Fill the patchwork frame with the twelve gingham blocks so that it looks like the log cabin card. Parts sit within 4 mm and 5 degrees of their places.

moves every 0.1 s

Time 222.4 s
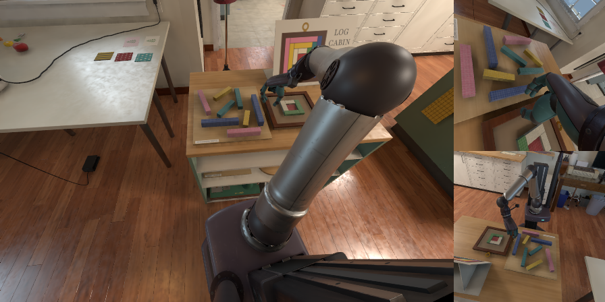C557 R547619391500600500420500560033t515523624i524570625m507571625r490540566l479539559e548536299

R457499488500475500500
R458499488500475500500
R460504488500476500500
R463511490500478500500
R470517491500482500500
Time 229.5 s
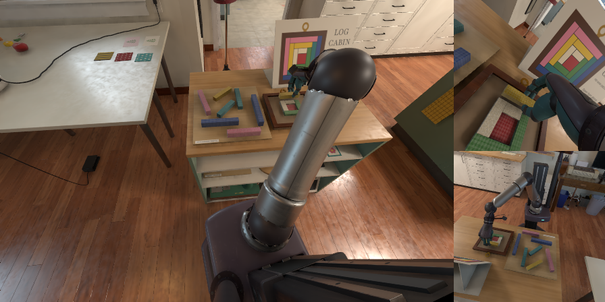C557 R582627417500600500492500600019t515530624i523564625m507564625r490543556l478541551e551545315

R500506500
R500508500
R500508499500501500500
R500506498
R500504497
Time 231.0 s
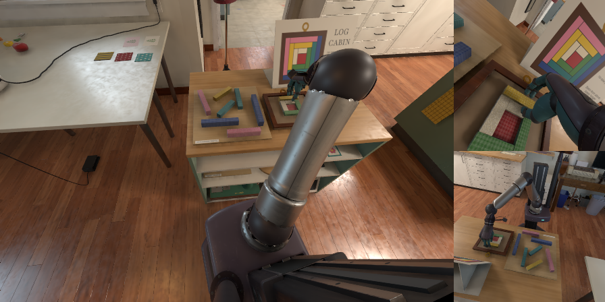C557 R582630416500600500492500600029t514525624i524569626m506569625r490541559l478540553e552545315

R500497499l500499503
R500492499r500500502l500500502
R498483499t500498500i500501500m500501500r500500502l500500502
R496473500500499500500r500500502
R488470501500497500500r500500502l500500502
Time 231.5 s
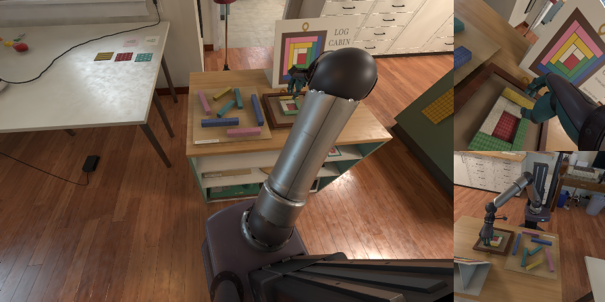C557 R582626416500600500492500600032t515523624i524570626m507570625r490540564l478539558e551544314

R477473502500494500500r500500502
R463481504500491500500r500500502
R450489506500488500500l501500501
R440495508500486500500
R433497509500484501500
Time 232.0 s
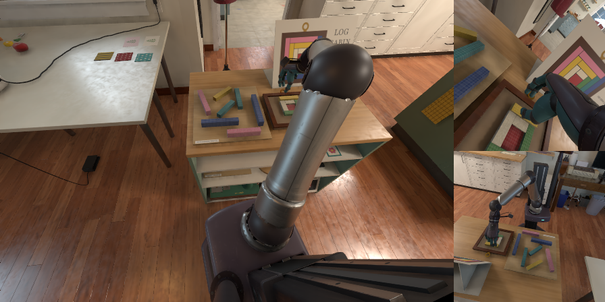C557 R567619418500600500480500598033t515523624i524571626m507570625r490540566l479539560e547542313

R431498509500483501500
R430499509501483500500
R430499509501483500500
R430499509501483500500
R430499509500483500500
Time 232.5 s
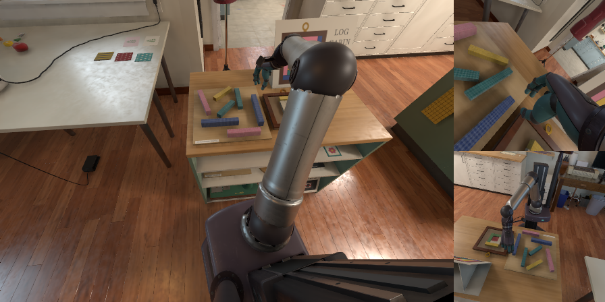C557 R539619422500600500457500590033t515523624i524571626m507571625r490540566l479539560e542542315

R430499509500483500500
R430499509500483500500
R430499508500483501500
R434503508500484501500
R440511507500485501500
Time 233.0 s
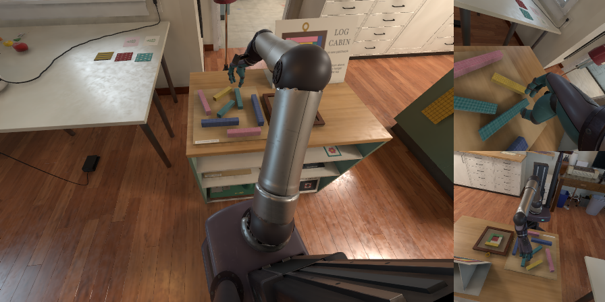C557 R511619427500600500437500578033t515523624i524571626m507571625r490540566l479539560e536546322

R452517506500488500500
R465519504501491500500
R478515502
hold
R496503500
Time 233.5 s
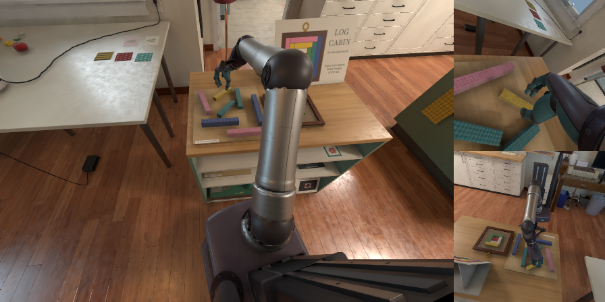C557 R497625429500600500428500570033t515523624i524571626m507571625r490540566l479539560e532550327

hold
hold
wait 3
R501503499500499500500
R501508499
R501514499
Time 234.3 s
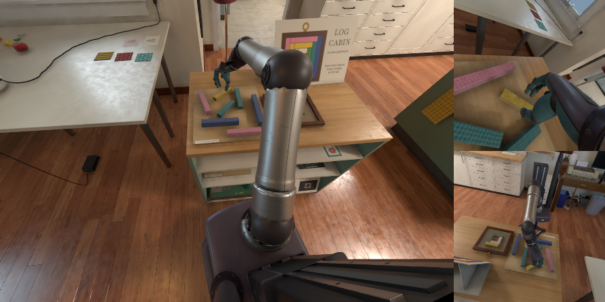C557 R497626429500600500428500569033t515523624i524571626m507571625r490540566l479539560e533551328

R501518500
R501517499
R501514499t500505500i500494500m500495500
R500507499
Ri500494500m500495500
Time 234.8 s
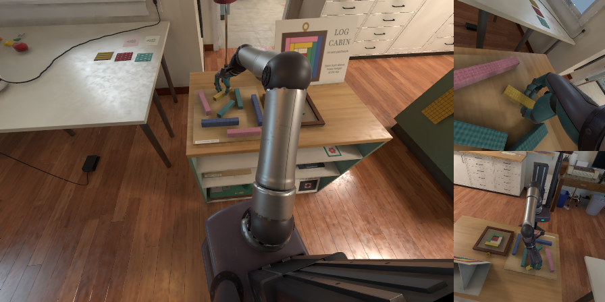C557 R497633429500600500428500569025t515526624i524566626m507567625r490540566l479539560e533552330

Rt500504500i500495500m500495500
R500500498t500504500
Rt500501500m500499500
Rt501506498i499496498m500498498r500500499l500500499
R500500499t501511497i499494498m499496498r500500497l500500497
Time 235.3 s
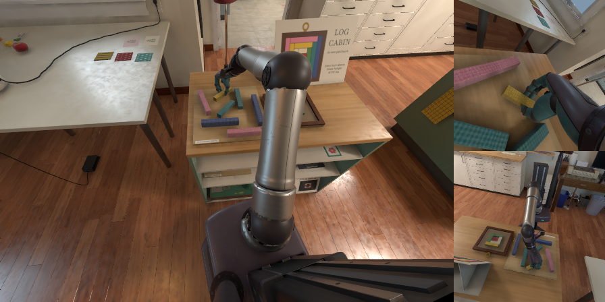C557 R497633429500600500428500569020t515528624i524563626m507564625r490540566l479539559e533552330

Rt501513497i499493498m499495498
Rm500494498r500500497l501500497
Rt501512497i499493498r500500497l501501497
R500497500r500500497
R501492499r500500497l500500498
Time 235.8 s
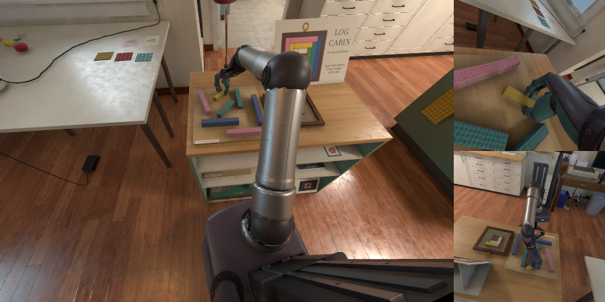C557 R497633429500600500427500569019t515529624i524562626m507563625r490540561l479540555e533552330

R501483499r500500497l500500498
R502471499
R508466497500498500500
R516467493500494500500r500501498l500501498
R529476488500489500500
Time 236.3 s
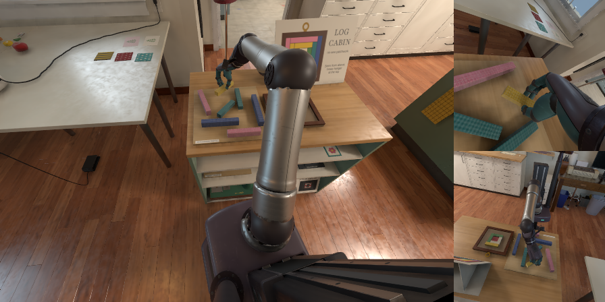C557 R500622427500600500425500566019t515529624i524562626m507563625r491540557l479541552e534550327

R542485484500485501500
R554493480500481500500t502513497r499501499l500501499
R561498477500479500500
R564499475500477500500e532505497
R566500474499476501500r500502500e531507499
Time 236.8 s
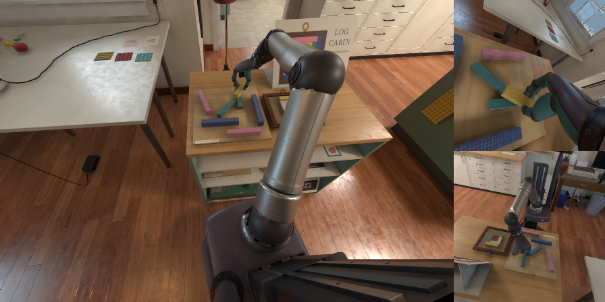C557 R522620419500600501410500544019t515529624i524562626m507563625r490542556l478542551e546549324

R566500474499476501500e531510501
R567500475499476500500
R567500475500476500500
R567500474500476500500
R563504475500477500500
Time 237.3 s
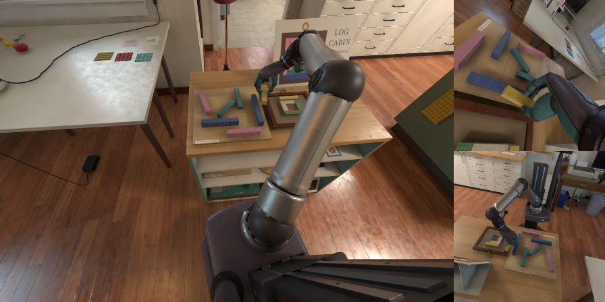C557 R548620409499600501401499512019t515529624i524562626m507563625r490543556l478542551e558554324

R557510477499479500500
R546514482499483500500
R534513486499488500500
R521508491500492500500
R511504495500496499500
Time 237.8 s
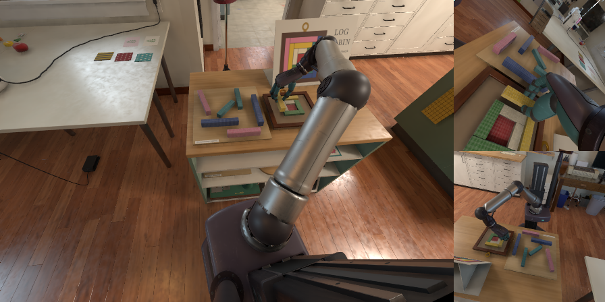C556 R564624404499600500400499492019t515529624i524562626m507563625r490543556l478542551e566559327

hold
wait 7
R499499499
hold
hold
R499502498t502513496m499495499
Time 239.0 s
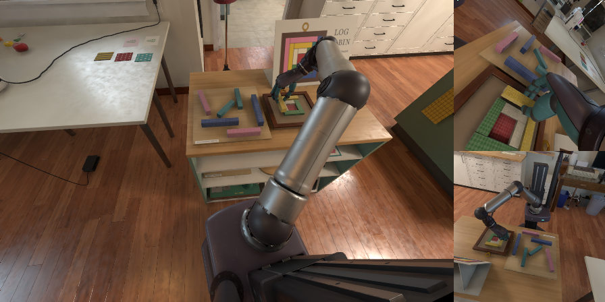C557 R564625403500600500400500491019t515529624i524562626m507563625r490543556l478542551e566560326

R498505498500501500500
R498510498
R497513498500502500500
R498512498
R499509498
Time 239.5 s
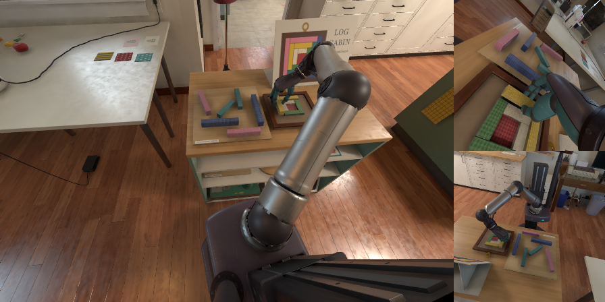C557 R564629402500600500400500493019t515529624i524563626m506563626r490543556l478542551e566560325

R501505499
R502503499
R502502499
R502501499t501509497i499494498m500496498
Rt500503499i500498499m500499499
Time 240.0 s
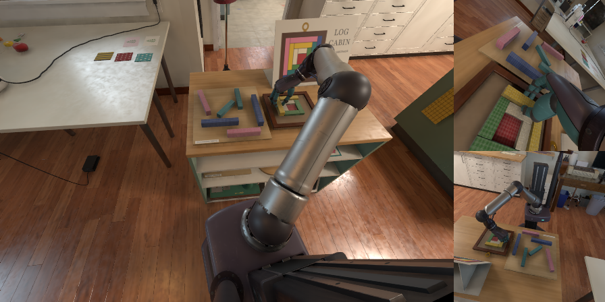C557 R564631402500600500400500493019t515528624i524563626m506563625r490543556l478542551e567561326

R502499500t500499500i500501500m500501500
Rt500497500i500504500m500504500
Rt500496500i500505500m500505500
Rt500495500i500506500m500506500r500498503l500498504
Rt500498500m500503500r500499503l500499503
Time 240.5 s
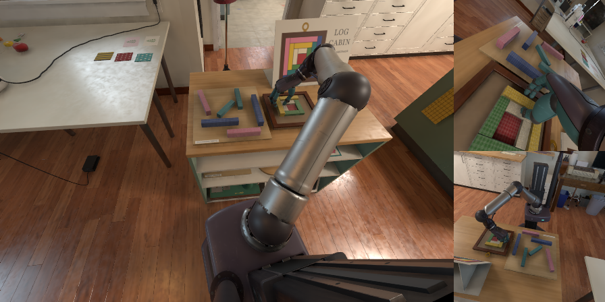C557 R565631402500600500400500493031t515523624i524569626m506569625r490542558l478540553e567561326

Rr500498506l501498505
Rr500500504l501499503
R499497499r500500504
R499492499i500499500r500500502l500500502
R498483499t500499500i499500500m500501500r500500502
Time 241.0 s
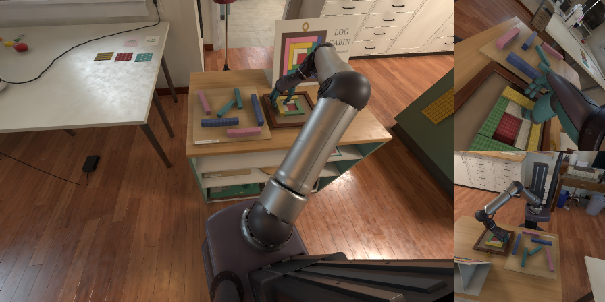C557 R565629402500600500400500493031t515523624i524570626m506570625r490541564l479539557e567561326

R496473498500501500500r500500502l500500502
R489469498500504500500i500501500l500500502
R478472498500507500500r500499501
R463480497500511500500r500499501
R449489497500516500500
